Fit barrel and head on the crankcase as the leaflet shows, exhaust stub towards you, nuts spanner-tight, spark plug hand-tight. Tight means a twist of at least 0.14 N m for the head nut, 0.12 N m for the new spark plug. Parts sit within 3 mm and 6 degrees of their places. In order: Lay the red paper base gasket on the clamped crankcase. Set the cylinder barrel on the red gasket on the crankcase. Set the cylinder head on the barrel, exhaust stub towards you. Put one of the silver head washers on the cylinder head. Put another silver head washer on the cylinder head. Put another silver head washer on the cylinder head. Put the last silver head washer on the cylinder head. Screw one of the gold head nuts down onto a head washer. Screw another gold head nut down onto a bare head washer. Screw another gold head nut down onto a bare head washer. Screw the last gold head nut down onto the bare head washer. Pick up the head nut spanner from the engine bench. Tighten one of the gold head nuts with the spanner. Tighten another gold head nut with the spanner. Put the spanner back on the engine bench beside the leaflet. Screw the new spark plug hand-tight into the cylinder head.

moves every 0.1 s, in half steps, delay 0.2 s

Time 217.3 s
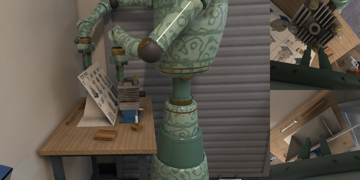C518 R428551555500600500539500592024e467458602 L479562499500600500546500411021e513518436

hold
L501498502500526500500
L501498502500570500500
L501498502500602500500
L501498502500612500500e502502503
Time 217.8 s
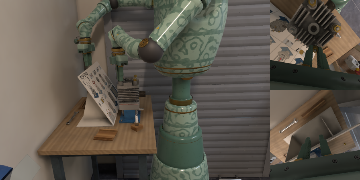C518 R428551555500600500539500592024e467458602 L479562499500600500540500408013e513518436

L501498502498614501500
L501498502498614501500
L500498500500614500500e501502502
L500498500500612500500
L500498500498614501500
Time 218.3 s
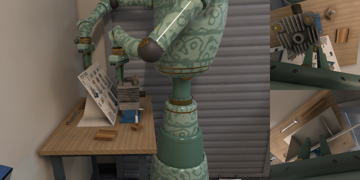C518 R428551555500600500539500592024e467458602 L479562499500600500443500418013e512517436

L499498498498614501500e500500500
L499498498498614501500
L499498498498614501500
L499498498498614501500e500500500
L497498500498614501500
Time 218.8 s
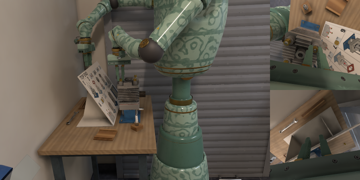C518 R428551555500600500539500592024e467458602 L480563499500600500400500509013e513518437

L497498500498612501500
L496498498500614503500e503502500
L496498498500614503500
L496498501498612501500
L496498501498612501500e500500503
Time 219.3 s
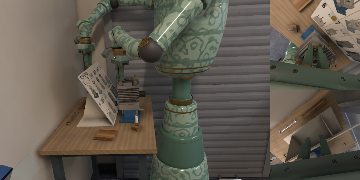C518 R428551555500600500539500592024e467458602 L480563499501600500460500592013e513518436

L496498501501612502500
L496498501501596502500
L496498501500570503500
L495498504500552503500e502504503
L495498504501546502500
